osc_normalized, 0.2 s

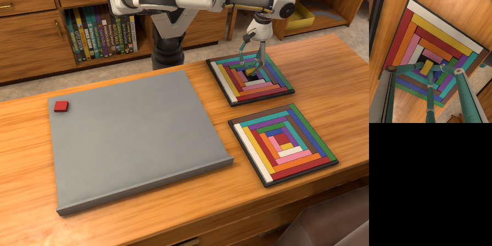R 415 192 43, 0 0 -100, -100 3 0, 13, tips 0 -26 201, 6 3 200, -6 3 200. Base. Camera 1136 -350 776, -58 24 -78, 33 94 4

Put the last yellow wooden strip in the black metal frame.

[-0.012, 0.003, -0.023, -0.117, 0.011, -0.014, 1.00, 0.000, 0.000, 0.000, 0.000, 0.000, 0.000, 0.000, 0.000, 0.000, 0.000, 0.000, 0.000]
